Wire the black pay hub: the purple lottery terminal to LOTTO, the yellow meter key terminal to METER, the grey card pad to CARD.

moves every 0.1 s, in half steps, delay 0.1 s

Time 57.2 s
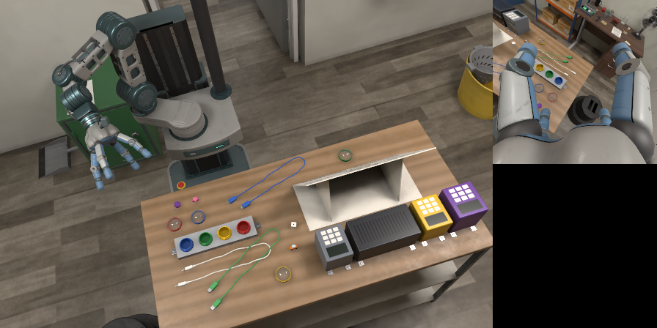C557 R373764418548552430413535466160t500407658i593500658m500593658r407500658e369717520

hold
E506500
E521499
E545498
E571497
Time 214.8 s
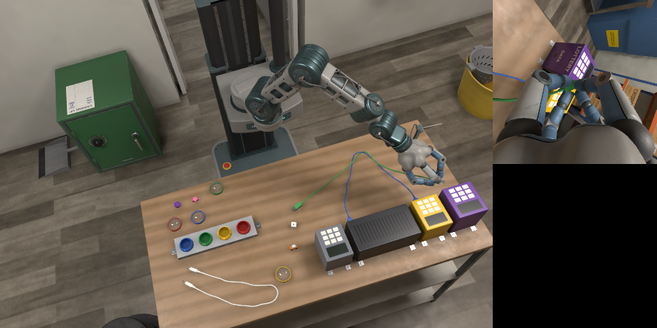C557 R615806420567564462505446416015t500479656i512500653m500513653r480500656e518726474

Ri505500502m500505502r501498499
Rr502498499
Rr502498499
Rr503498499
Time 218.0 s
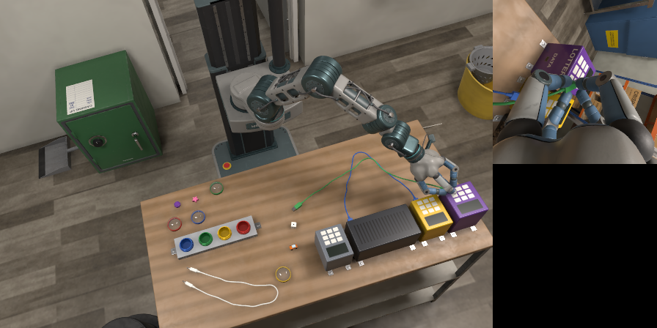C557 R625813415567564462505446416018t500480656i515500655m500517655r479500656e527734469

Rt500501500i501500500r503499499
Rr503499499
Rr503499499
R500508500r503499499
R500502500r503499499
R497498501r503499499
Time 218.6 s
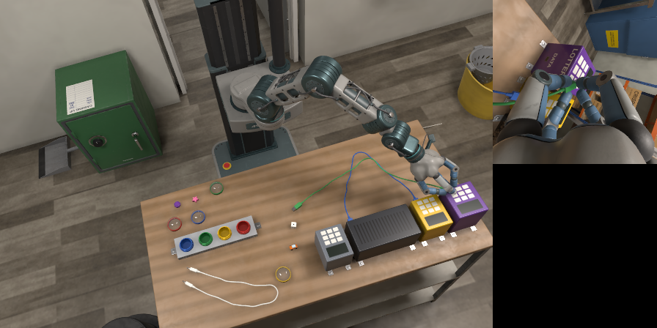C557 R625813415567564463505446416019t500479656i516500655m500517655r479500656e527734469

R495498502r503499499
R494502504r503499499
R497506503i501500500m500501500r502499499
R500510500r502499499
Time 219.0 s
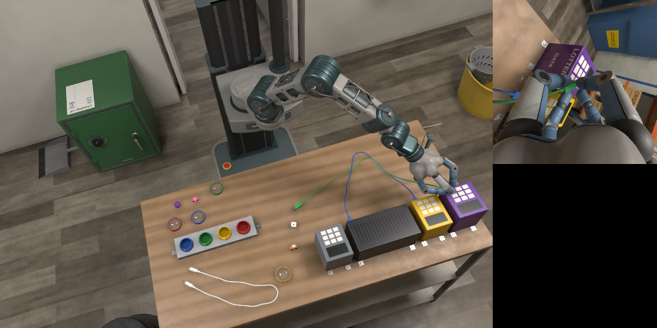C557 R624813415567564463505446416019t500479657i516500655m500517655r479500656e527734470

R500512500r502499499
Rr502499499
R500508500r502499499
Rr502499500
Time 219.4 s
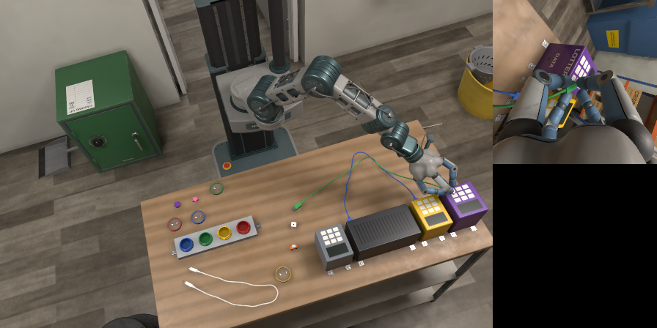C557 R624814415567564463505446416020t500479657i517500655m500518655r479500656e527734469

Ri499500500r502499499
Rr503499499
Rt500503499i497500499m500498499r505498498
Rt500505498i495500498m500495498r508498497
Ri495500498m500495498r508498497
Rr508498497
R500504500r508498497
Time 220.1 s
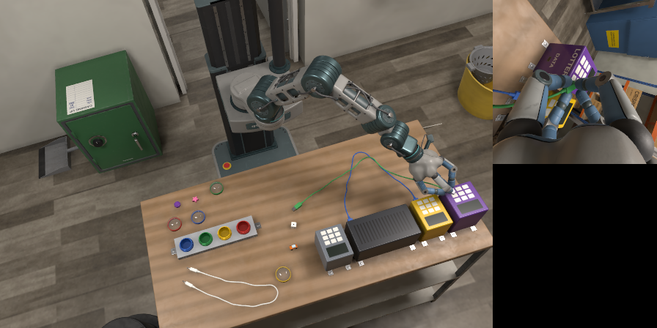C557 R624814415567564463505446416016t500480656i513500654m500514654r480500656e527734469

R500502500r508498497
R500500500r508498497
R500494500r508498497
R499488504r508498497
R495486524500502500500t500504498i501500500m500501500r507498497
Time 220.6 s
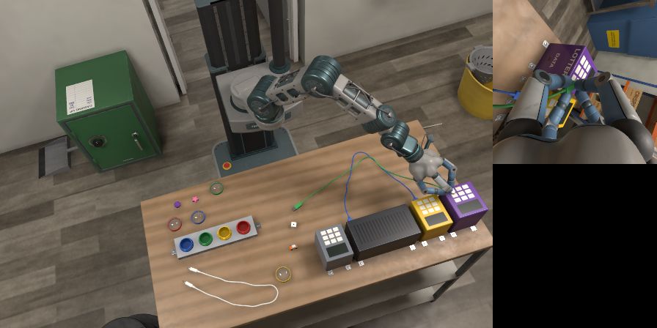C557 R624813415567565463505446416015t500479656i512500653m500514653r479500656e527734469

R488488547500508500500t500502500i504500502m500504502r503498499
R488494564500518500500i505500502m500505502r502499499
R490500565500530500500t500502499m500503502r502498499
R494508560502536501500t500504498i501500500m500501500r504498498
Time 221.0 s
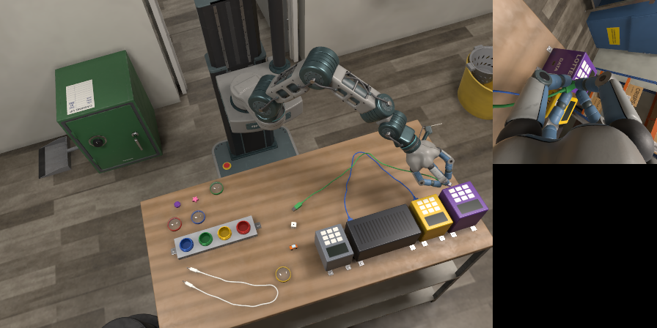C557 R622811423564565459500446416019t500479657i515500655m500516655r479500657e526729476

R499516553502538501500i498500499m500498499r506498497
R504524545500540500500t500504498i497500499m500497498r507498497
R511532539500540500500t500505498i496500499m500496499r508498497
R515538532500540500500i496500498m500496498r509498496
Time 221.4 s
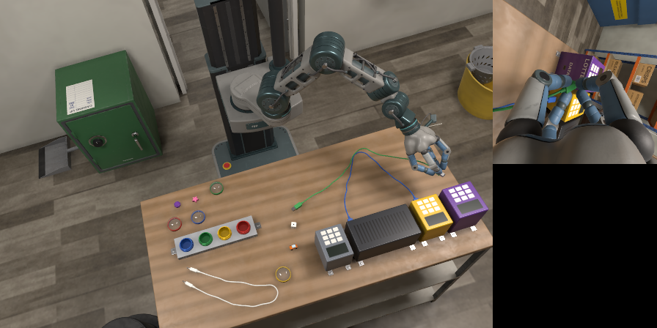C557 R621814434552565445478447418018t500479657i514500654m500516654r479500656e534729489

R517542524500540500500r509498497
R519548516500538500500i499500499r508498496
R521554506500536500500m500499500r508498497
R521556489500532500500t500506497r508498496
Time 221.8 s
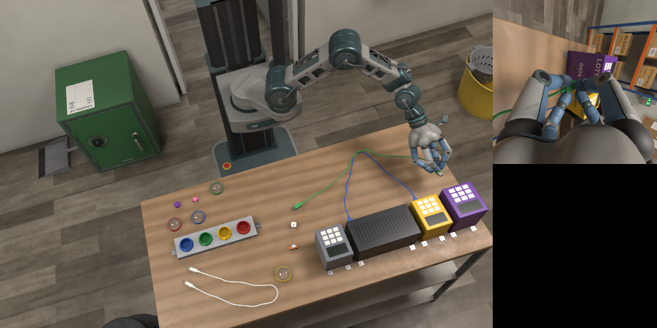C557 R624823439535565433456448427015t500479657i511500653m500513653r480500656e549739499

R521552474500526500500t500505498i501500500m500501500r507498497
R516542463500514500500t500504498i502500501m500502501r506498498
R511530466i500500501m500501500r507498497
R504514478t500505498i499500500m500499500r508498497
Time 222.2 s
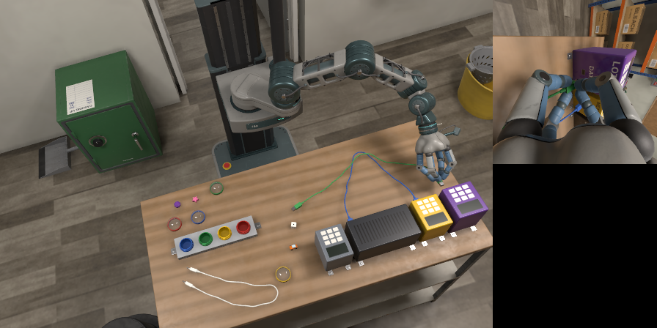C557 R629834434522566428444448436016t500479657i512500653m500514653r479500656e561754501

R501504492t500504498i499500500m500499500r507498497
Rt500502499i503500501m500503501r503498498
Ri505500502m500505502r501498499
Rr502498500
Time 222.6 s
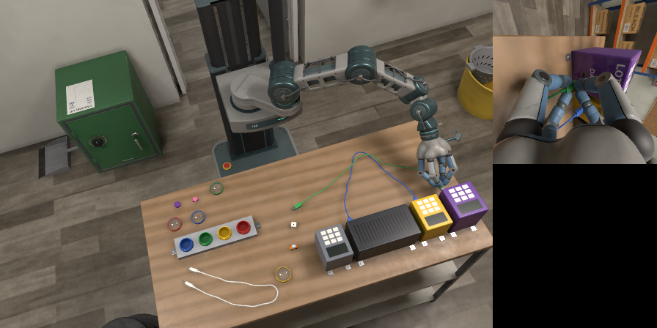C557 R629836432522566428444448436016t500479657i513500654m500514654r479500657e561756499

R506500496502502501500r502498499
R514502486503506503500r503498499
R516504481502506505500r503499498
R512504481r503499499
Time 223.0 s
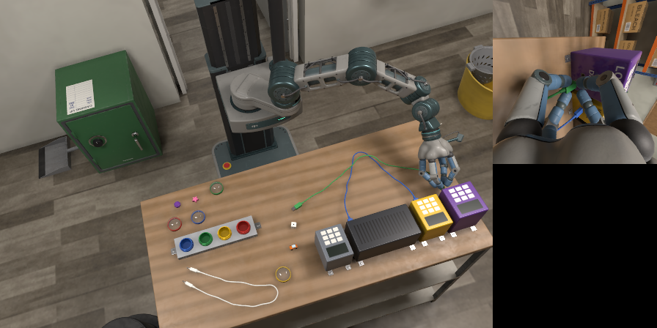C557 R630836430520567428443448436020t500479657i517500655m500518655r478500657e563759499

R506500485r503499499
R504498489r503499499
R506500491r504499499
R504500491r504499499
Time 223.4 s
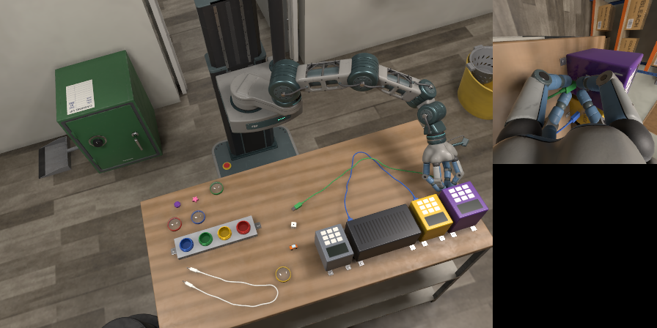C557 R632836427518567428443447437020t500479656i517500656m500518655r478500657e564763498

R500500489t500502500r504499499
R500498489r504499498
R501498487i499500500m500499500r504499498
Ri499500500m500500501r504499498
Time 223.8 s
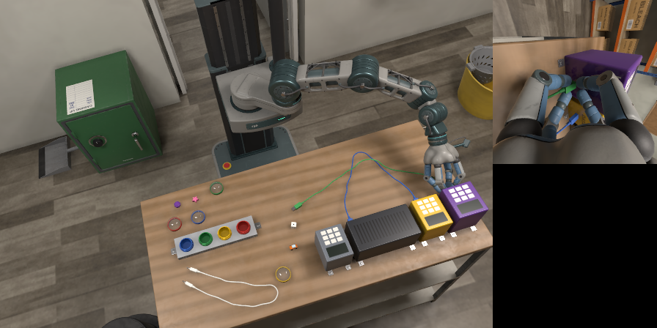C557 R633836426518567428443447436021t500479657i517500656m500518655r478500657e564765497

Rr503498499
Rt500503498m500501500r505498498
Rt500504498i499500499m500500499r506498497
Rt500506497i495500497m500496498r510498496
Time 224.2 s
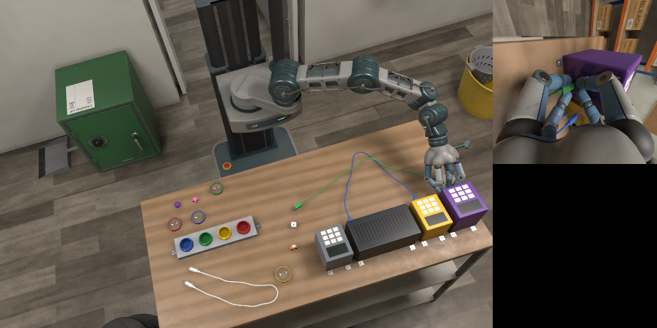C557 R633836425518567428443447437019t500479657i516500655m500517655r478500657e564765497

R498500493t500511495i487500493m500487494r518498491
R498500489t500518490i478500486m500478486r527498484
R498500484t500519489i480500486m500479486r529498482
R497500480i483500488m500482488r528498483
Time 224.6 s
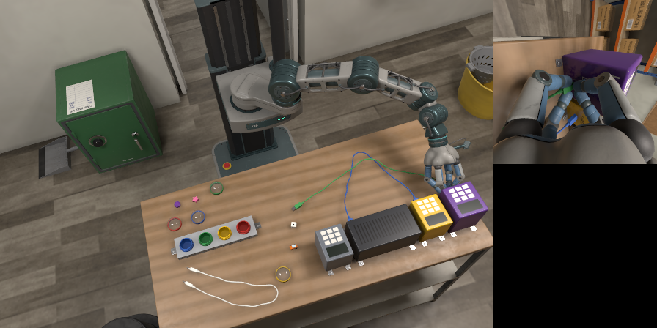C557 R633836424518567428444447436011t500480656i508500651m500511652r481500656e564765497

R499500476496502499500t500518491i484500489r528498483
R497500475493502497500r528498483
R497500475481502495500r528498483
R496500473469502490500r528498483
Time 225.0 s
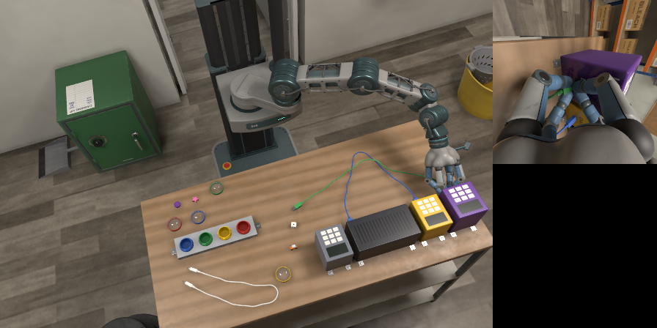C557 R633836423518566427444447437010t500481655i508500651m500510652r481500656e565767496

R496500473464502488500
R495500470466502489500
R495498470481502495500
R495498468498502499500
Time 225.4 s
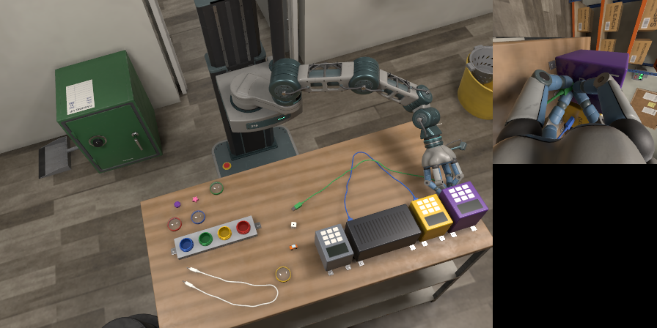C557 R633836423522549416440439448010t500481655i508500651m500509651r481500655e566771501

hold
R495498468
hold
R495498470
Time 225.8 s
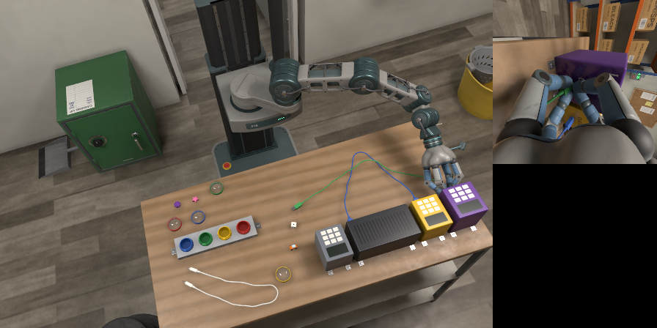C557 R633836423522550416441439448009t500481655i508500651m500509651r481500655e566771500

hold
hold
R500498485t500509496i491500495m500492495r515500493
R500500500t500501500i501500500m500501500r499500500
R498506510491502496500t500498500i502500500m500502500r498500500
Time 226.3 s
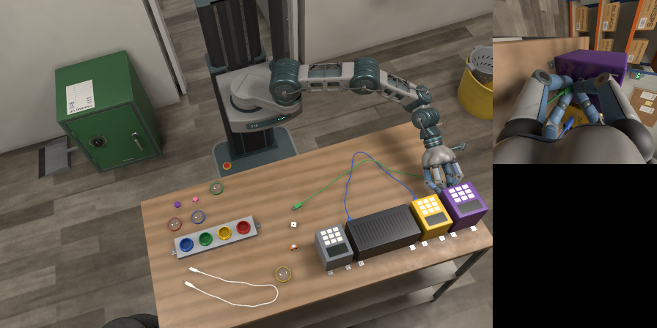C557 R633836423522549416440438449010t500480656i508500651m500510651r480500656e566771501

R495512518484500496500t500498500i502500500m500502500
R492516527482498495500r499500499
R494514532482496495500
R494514532482496497500t500501499
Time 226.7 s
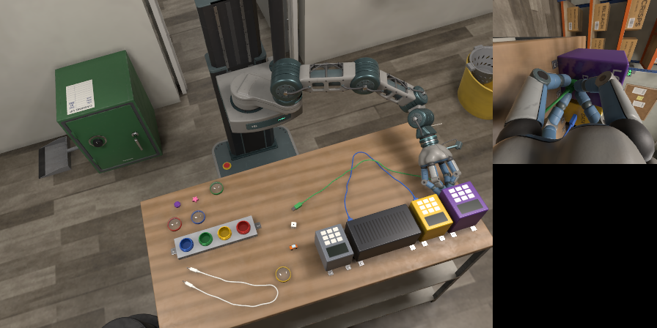C557 R632838426523540411438436455017t500477656i511500652m500513652r478500656e567774504

R495512528484496498500i503500500m500501500
R496508516490498498500t500499501i508500503m500506503r499500501
Rt500497501i511500504m500509504r498500501
R497500497i510500505m500509505r497500502
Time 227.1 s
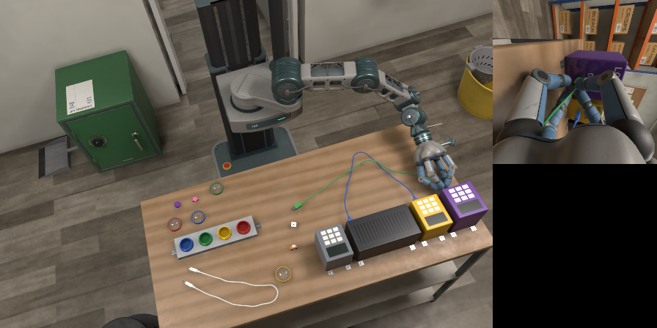C557 R632840431526531409438433459020t500477656i516500653m500516653r477500656e568779509

Rt500498501i507500503m500507503
Ri504500502
Rm500503501
R498500499t500511500i490500500m500490500r511500500
R496500499t500512500i489500500m500489500
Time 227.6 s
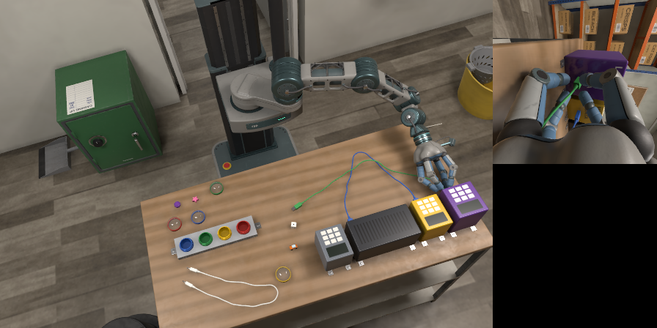C557 R631840431526531409438433459031t500475657i524500657m500524657r475500657e568779509

Rt500511500i489500500m500489500r512500500
R498500499t500507497i489500495m500489495r511500495
Rt500502500i497500500m500497500r503500500
Rt500508496i488500494m500488494r512500494
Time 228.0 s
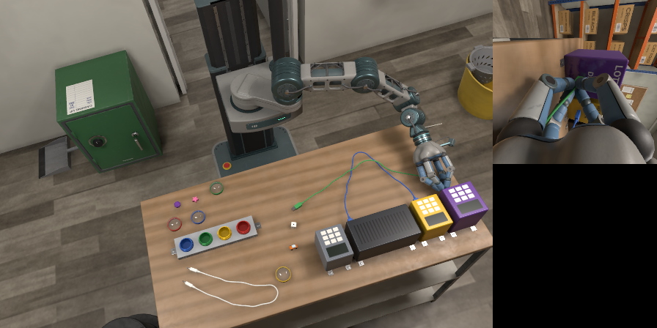C557 R631840431526531409438433459005t500488657i512500657m500512657r487500657e568779509

R501500496t500515491i478500486m500478486r523500486
R501500486t500517489i475500483m500475483r525500483
R502500477t500510494i483500490m500483490r516500490
R499502470t500511494
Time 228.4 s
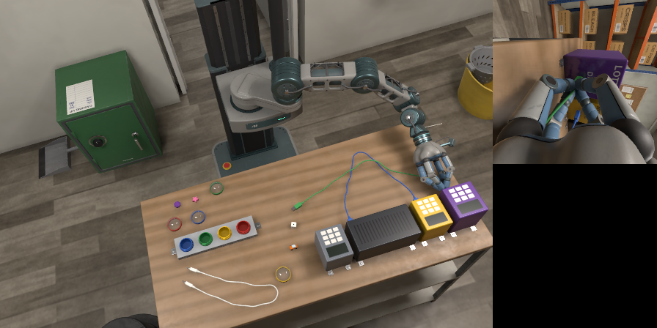C557 R631839430526531409438433459002t500490656i511500656m500511656r490500656e568779509

R497502464t500514492i479500487m500479487r521500487
R496502455500502500500t500515491i477500485m500476485r524500485
R496502451t500516491
R495502447
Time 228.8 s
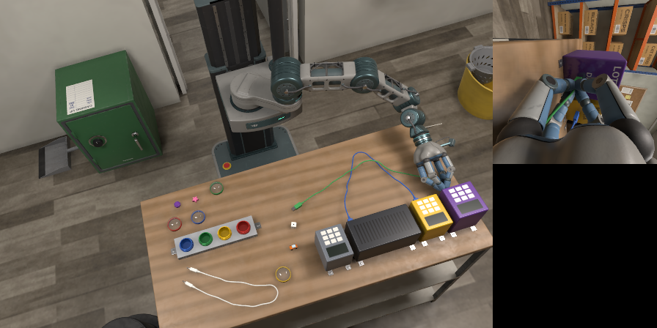C557 R631839430527531409439432459002t500490656i510500656m500511656r489500656e568779508

R494502444m500476484r524500484
R494504444
hold
Rt500516490i476500484
hold
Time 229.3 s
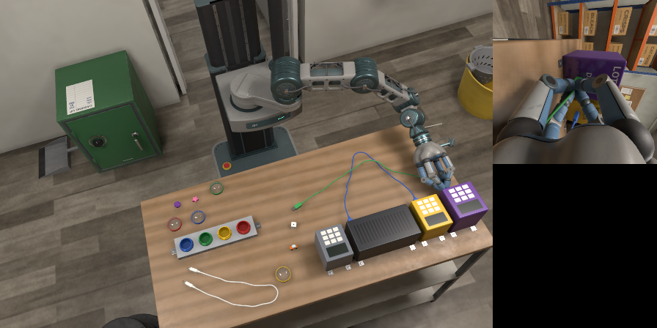C557 R631839430527530409439432459002t500490656i510500656m500511656r489500656e568779508

R493502446t500517490i475500483m500475483r525500483
R496502462t500518490i474500482m500473482r527500482
R497500480t500519488i472500480m500472480r528500480
R498500493
R499500502t500519489i472500481
